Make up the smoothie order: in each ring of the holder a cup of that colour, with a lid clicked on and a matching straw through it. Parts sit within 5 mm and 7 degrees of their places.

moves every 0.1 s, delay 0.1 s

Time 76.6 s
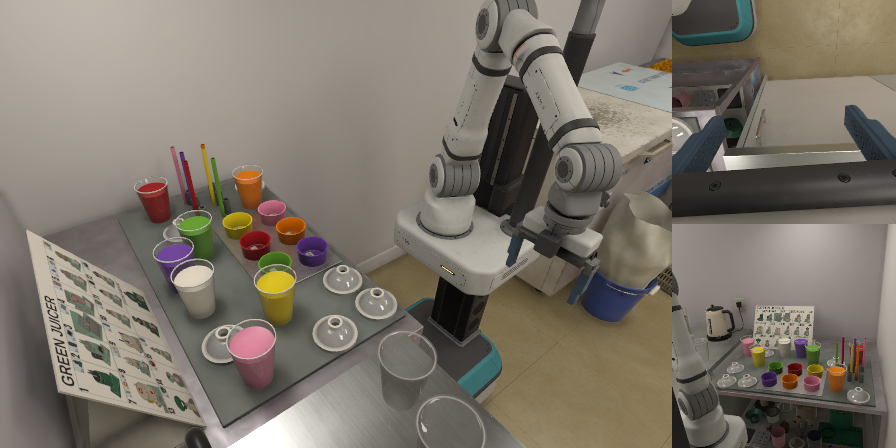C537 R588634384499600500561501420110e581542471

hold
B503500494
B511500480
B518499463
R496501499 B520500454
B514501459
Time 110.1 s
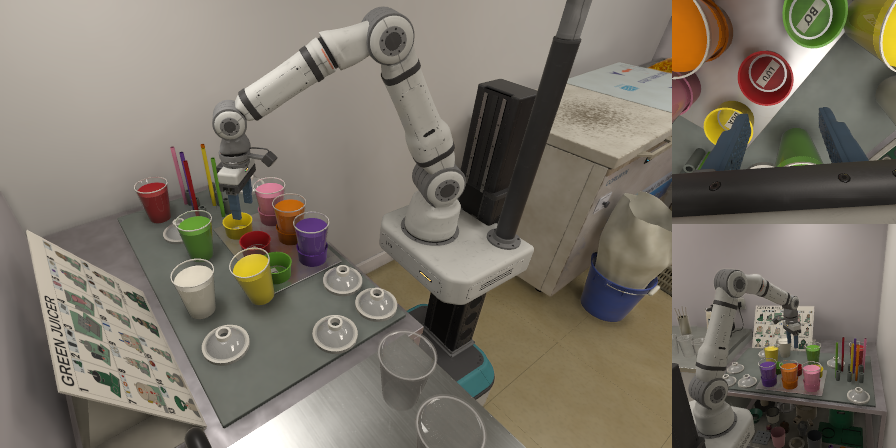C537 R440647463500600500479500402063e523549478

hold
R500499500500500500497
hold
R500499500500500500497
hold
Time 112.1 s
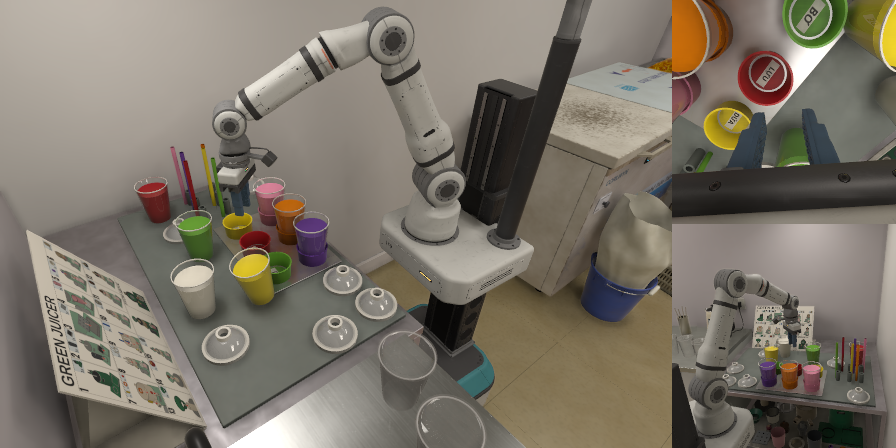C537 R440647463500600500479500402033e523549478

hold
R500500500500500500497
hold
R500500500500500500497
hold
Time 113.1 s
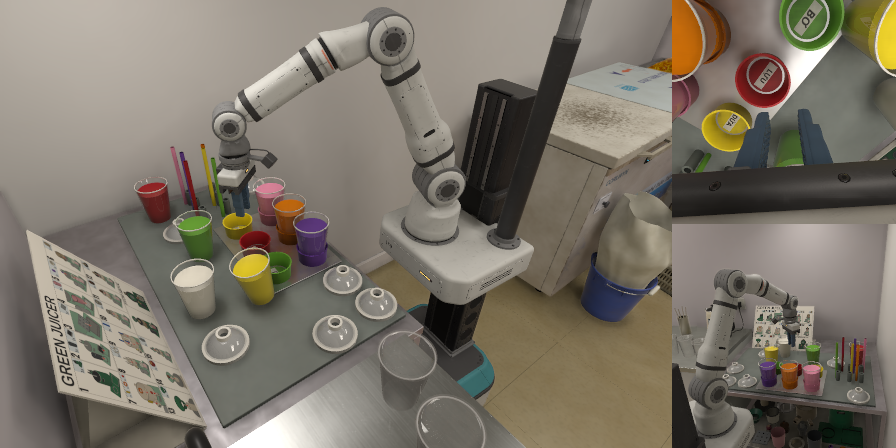C537 R440647460501600501479501402030e523550477

R511504454503499495540
R511504448504499495540
R511504448504499495540
R511504450503499495540
R510504456502499495534
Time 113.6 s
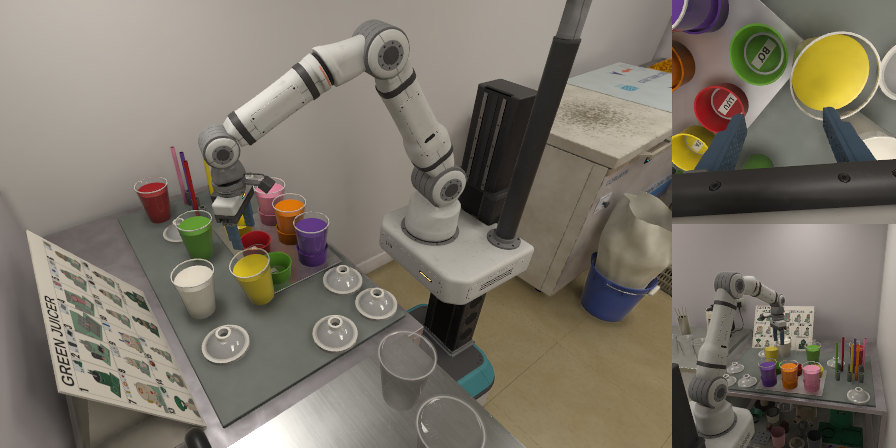C537 R445649436509599507481509402075e519553467

R508503468502499496500
R505501481
R502500493500500499500
hold
hold
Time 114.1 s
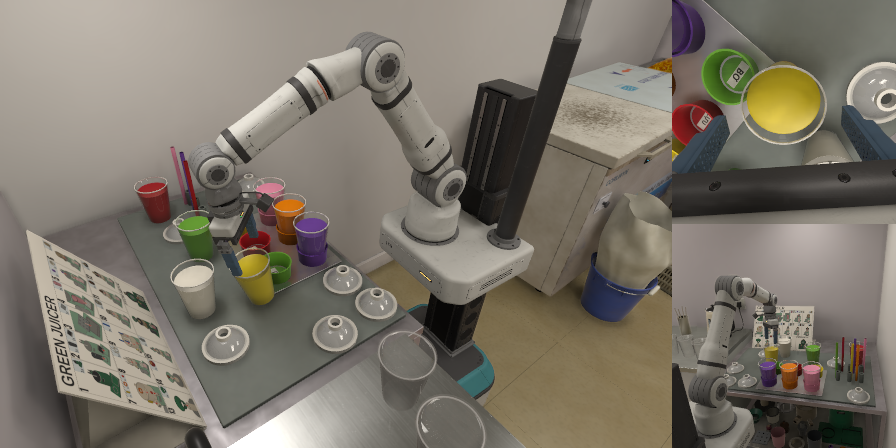C537 R447650424514599509483512402104e515557459

hold
R501505501500500501500
R502512501500500501497
R503518502501500501500
R503520502501500501497
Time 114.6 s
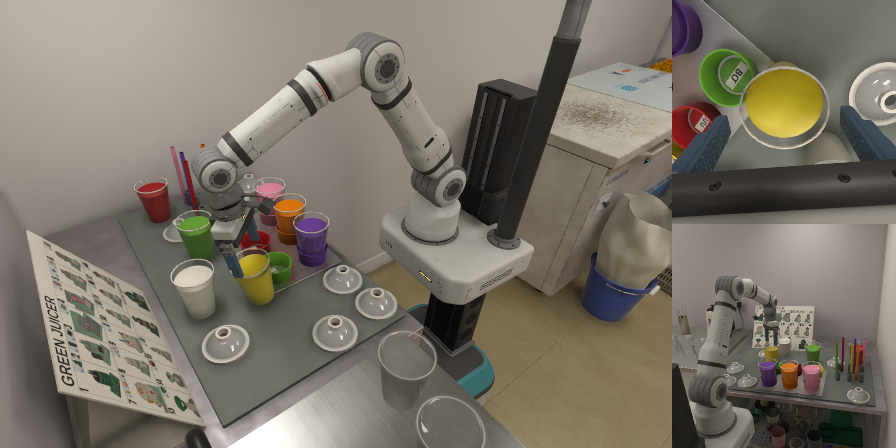C537 R448654425513599509483512402101e515558459

R502519502
R502515501500500500497
R502510501
R501506501500500500497
hold
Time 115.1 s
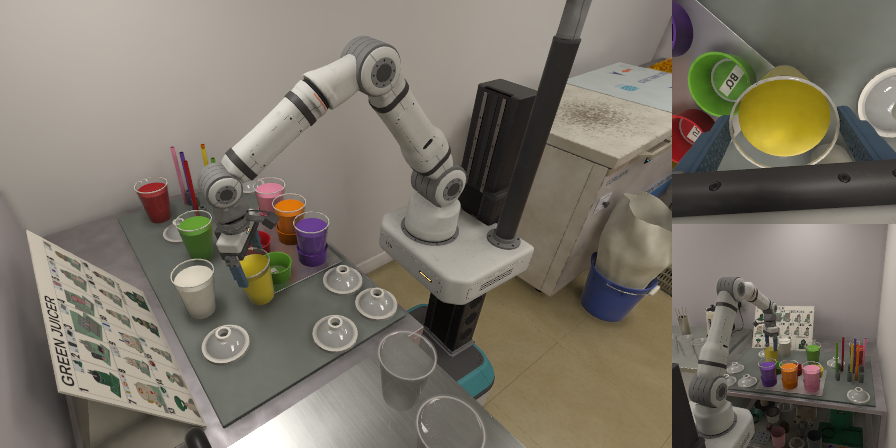C537 R449662425513599510482512402093e514559458

R500500500500500500497
hold
R500500500500500500497
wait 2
R500494501
R498486501499500501500
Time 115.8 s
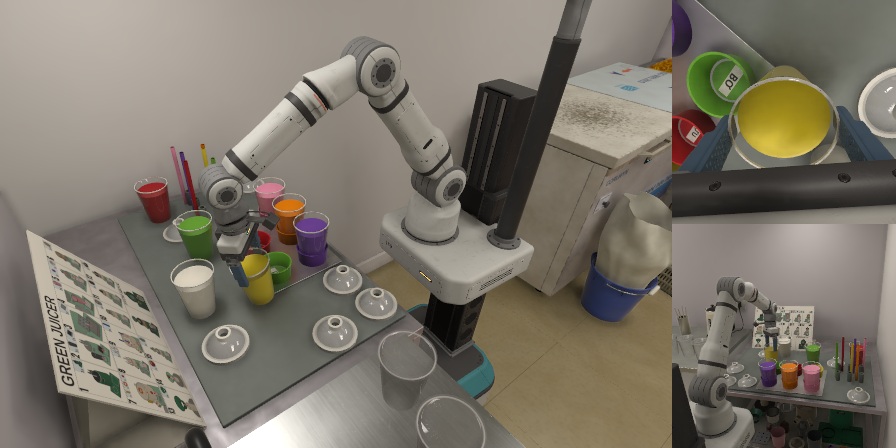C537 R449662425513599510482512402089e513559458

R492474502
R485466504498500502500
R479467512498500502500
R478474522498500502500
R481481537499500502500
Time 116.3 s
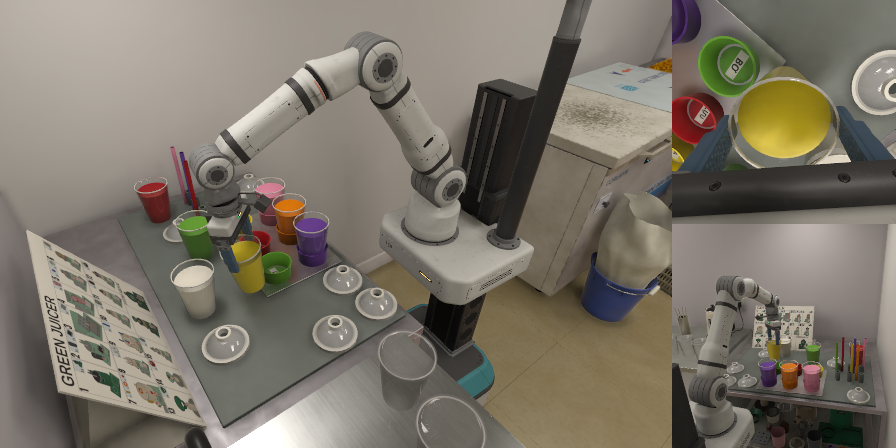C537 R443651428510599508482510402089e515557461

R485487549498500503500
R487491556498500503500
R487494558498500503500
R486497558499500502500
R486499558498500502500
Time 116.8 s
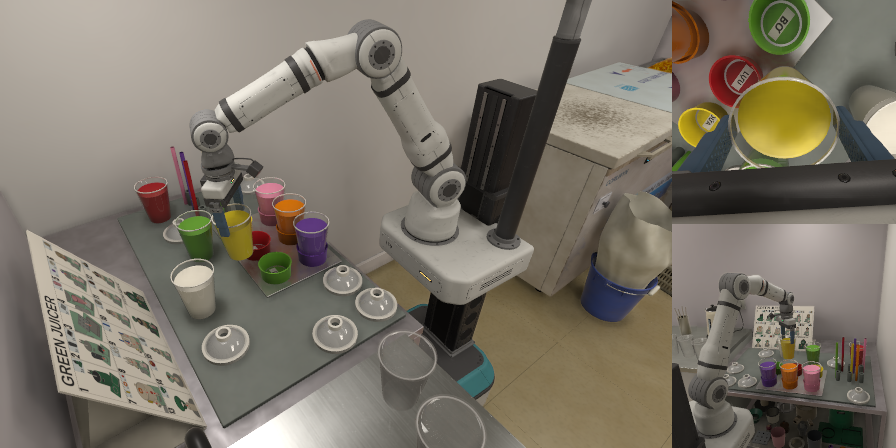C537 R435646452506600505482506402089e516554472

R486499558498500502500
R487499557498500503500
R488499553
R490499547499500502500
R492499534
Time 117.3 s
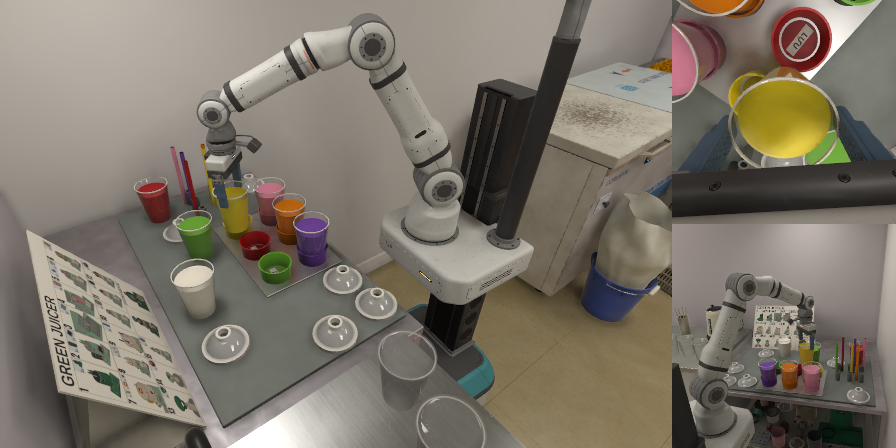C537 R429647481502600501482502402089e515553484

R496499522
R498498509
hold
R500497500500500501500
R501497500
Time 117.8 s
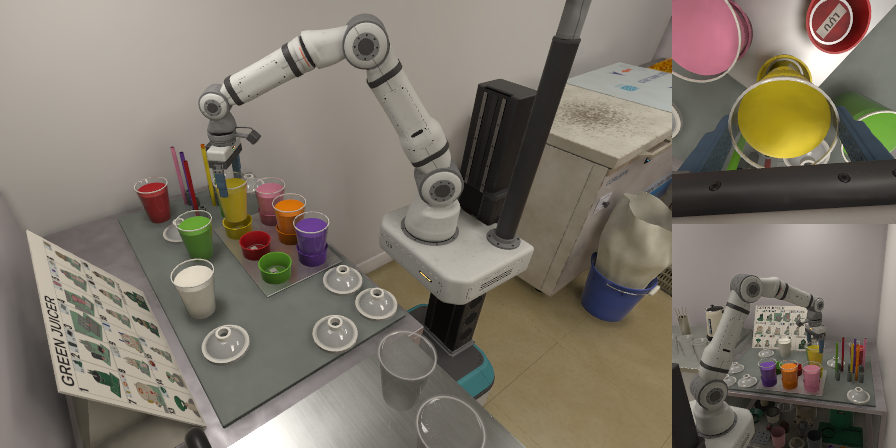C537 R427648492501600501482501402089e513554488

hold
R501498500
R501503500
R501509500
R501516500
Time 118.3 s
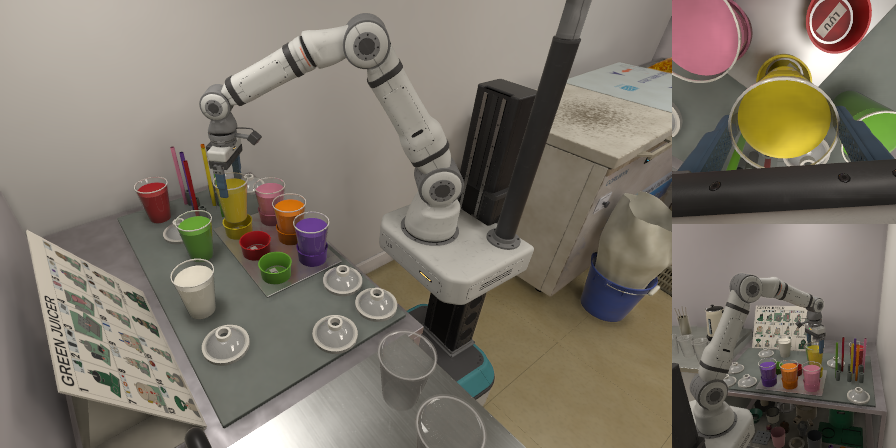C537 R427648492500600501482501402089e513554488

R501520500
R501520500
R501517500
R501512500
R500507500
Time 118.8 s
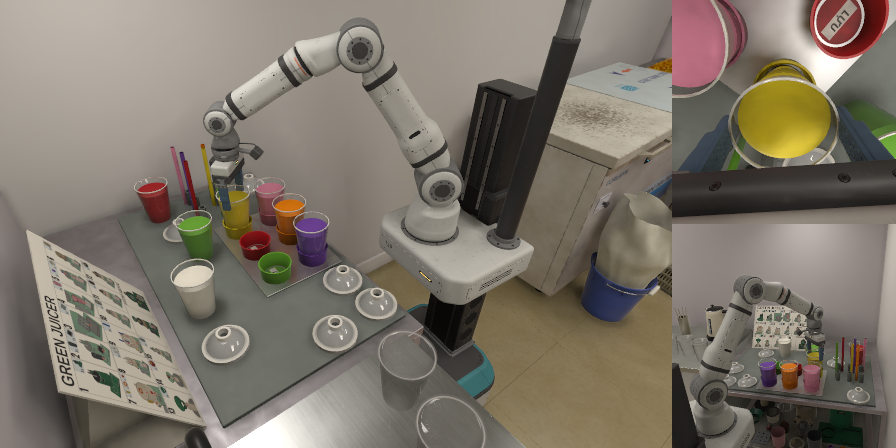C537 R427659492500600501482501402089e510557488

R501502500
hold
hold
R501502500500500499515
hold
hold
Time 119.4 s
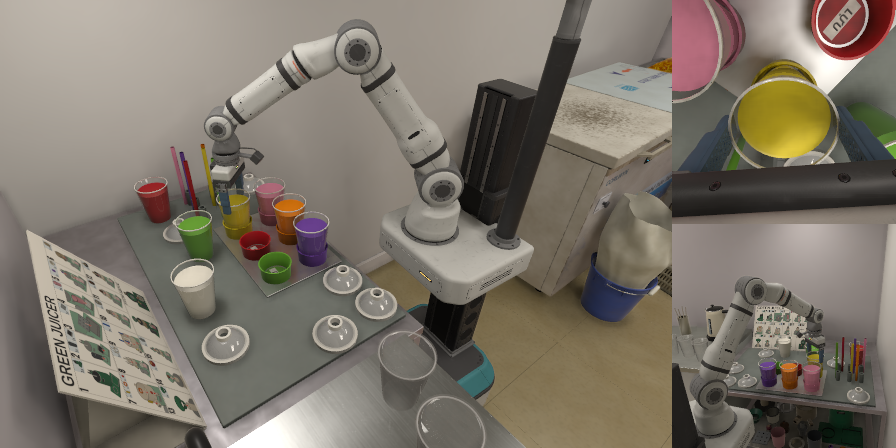C537 R427661491500600501482501402089e509557488

R501501500
hold
hold
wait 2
R500491500
R499480500500500501500
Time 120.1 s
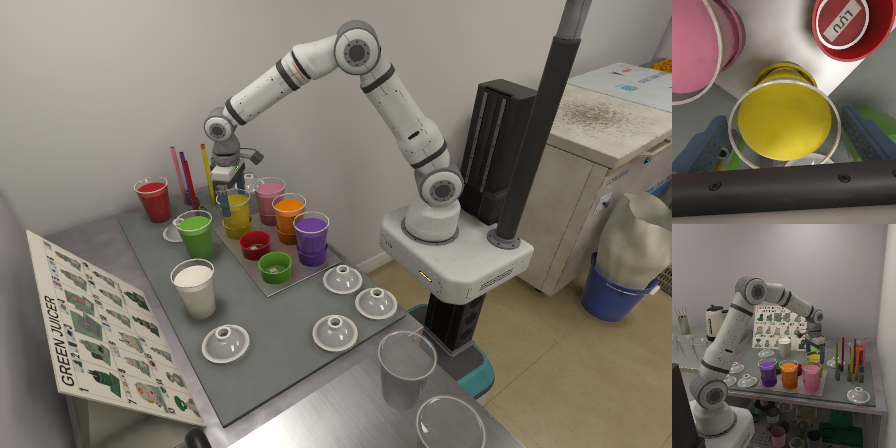C537 R428662491501600501482501402104e508557488

R493466499500501503500
R485457498501503505500
R471456496502505506500
R459460496503506507500
R450467500503506507500
